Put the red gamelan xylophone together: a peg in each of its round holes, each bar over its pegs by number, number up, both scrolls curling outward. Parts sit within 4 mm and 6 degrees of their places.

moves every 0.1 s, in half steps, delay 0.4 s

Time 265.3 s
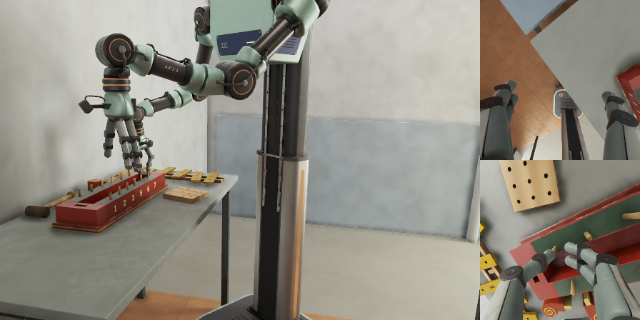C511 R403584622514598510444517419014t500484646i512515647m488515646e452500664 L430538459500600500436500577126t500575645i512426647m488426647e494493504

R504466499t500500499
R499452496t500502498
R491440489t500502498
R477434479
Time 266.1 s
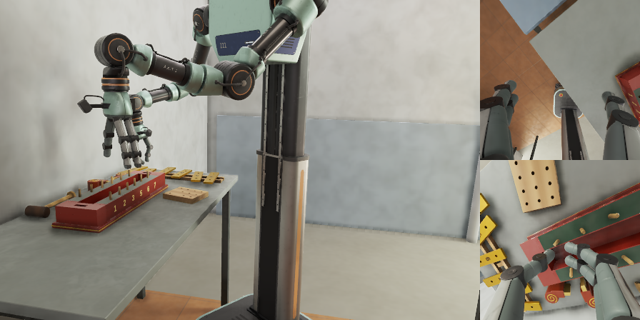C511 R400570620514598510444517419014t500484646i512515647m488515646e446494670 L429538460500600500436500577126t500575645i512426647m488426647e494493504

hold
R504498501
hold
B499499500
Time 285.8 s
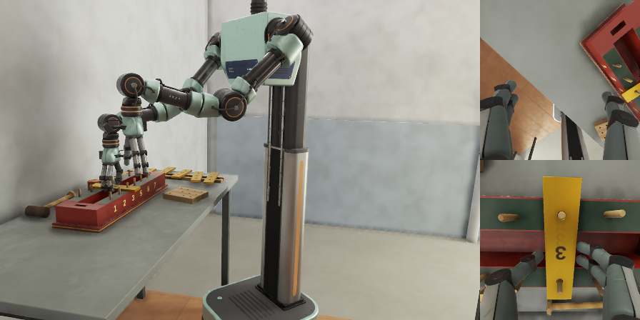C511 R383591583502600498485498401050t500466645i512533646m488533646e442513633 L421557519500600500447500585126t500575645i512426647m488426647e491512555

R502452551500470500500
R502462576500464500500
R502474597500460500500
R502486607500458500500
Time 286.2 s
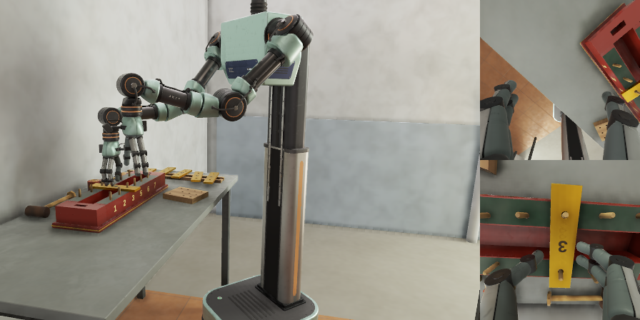C511 R383582585502600497493498400050t500466645i512533646m488533646e445516635 L421557518500600500447500585126t500575645i512426647m488426647e491512555

R502494611500460500500
R503498609500462500500
R502500611500462500500
R502500611501464498500
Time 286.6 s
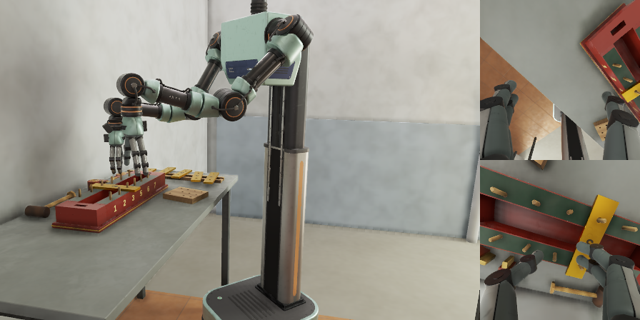C511 R383577604502600498522497403050t500466645i512533646m488533646e449524649 L421557519500600500447500585126t500575645i512426647m488426647e491512555

R503498609500464500500
R503498609500464500500
R503498609500464500500
R502498613500464500500
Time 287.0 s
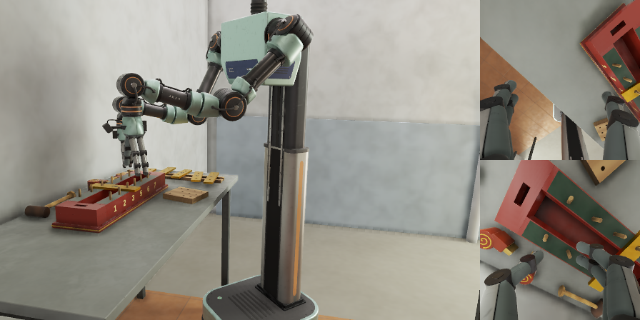C511 R384577628503600498548497412050t500466645i512533646m488533646e450528670 L421557519500600500447500585126t500575645i512426647m488426647e491512554

R503498609500464500500
R503498609500464500500
R503498609500464500500
R502498611499462502500
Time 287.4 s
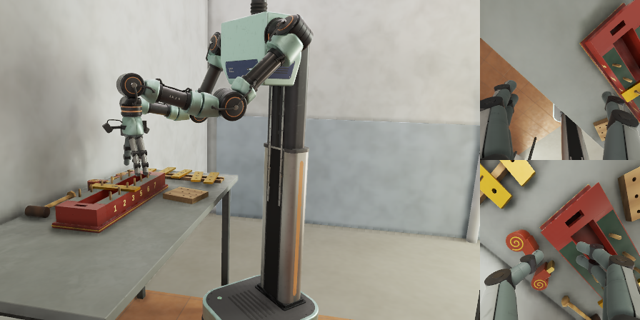C511 R384577652503600498570497429050t500466645i512533646m488533646e450525695 L421557519500600500447500585126t500575645i512426647m488426647e491512554

R503500609499460502500
R503502607500460500500
R504506597500460500500
R504514585500462500500
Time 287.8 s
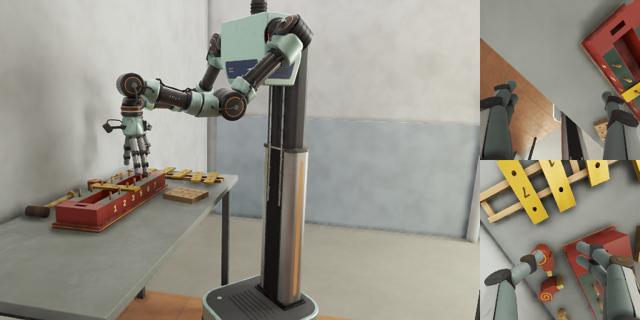C511 R384577675503600499587497451050t500466645i512533646m488533646e450511719 L421557519500600500447500585126t500575645i512426647m488426647e491512554

R504526572500474500500
R503538561499488502500
R503554538
R503566518
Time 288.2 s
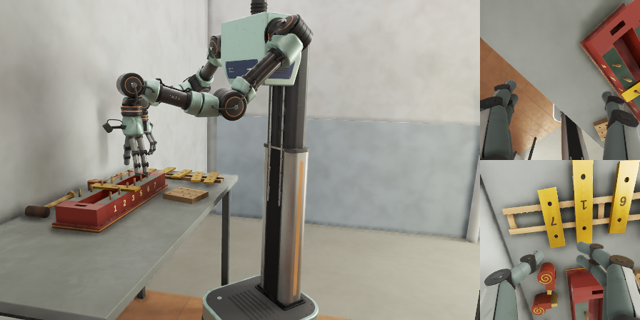C511 R385579696503600499598497478050t500466645i512533646m488533646e449494734 L421557519500600500447500585126t500575645i512426647m488426647e491512554

R505560506
R504540499502500501500
R502520499
hold
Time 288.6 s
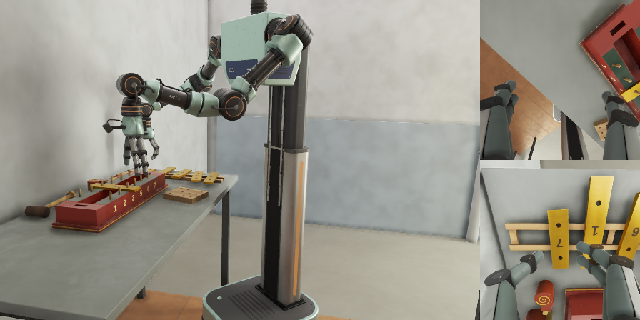C511 R385591706502600499599497484050t500466645i512533646m488533646e452499732 L421557519500600500447500585126t500575645i512426647m488426647e491512554

R502498501
hold
hold
hold
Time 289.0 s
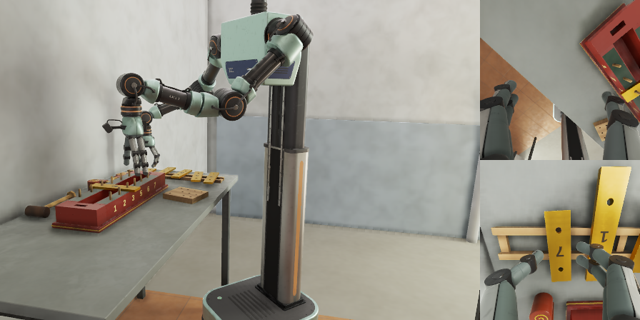C511 R385597706502600500599498484050t500466645i512533646m488533646e453505727 L421557519500600500447500585126t500575645i512426647m488426647e491512554

hold
hold
R503498497
hold
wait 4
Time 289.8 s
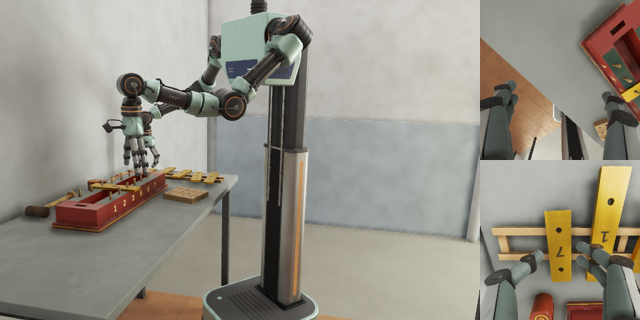C511 R385597705502600500599498484050t500466645i512533646m488533646e453505727 L421557519500600500447500585126t500575645i512426647m488426647e491512554

hold
R504510499
R504524501
R502526501
R500522500
R502520499
R502516499500500500500
R504508499
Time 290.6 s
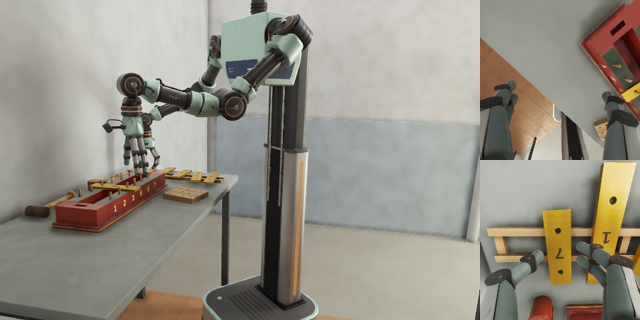C511 R385600705502600500599497483050t500466645i512533646m488533646e453508724 L421557519500600500447500585126t500575645i512426647m488426647e491512554

hold
hold
hold
Rt500505500i500495500m500495500
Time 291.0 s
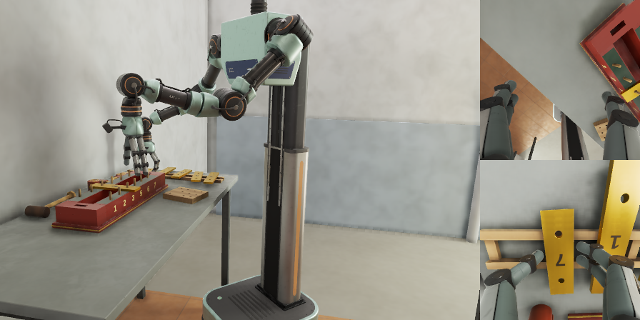C511 R385605705503600499599497484050t500466645i512533646m488533646e453511722 L421557519500600500447500585126t500575645i512426647m488426647e491512554

hold
Rt500505500i500495500m500495500
Rt500499500i500495500m500495500
Ri500499500m500499500
Rt500510498i500494499m500494499
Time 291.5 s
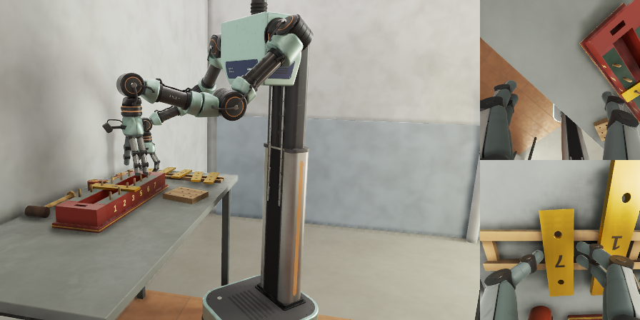C511 R385605705503600500599497484046t500468645i512531646m488531647e453511722 L421557519500600500447500585126t500575645i512426647m488426647e491512554

Rt500521495i500488497m500488497
Rt500527491i500482495m500482495
R502498499t500524491i500482494m500482494
Rt500525491i500480494m500480494
hold
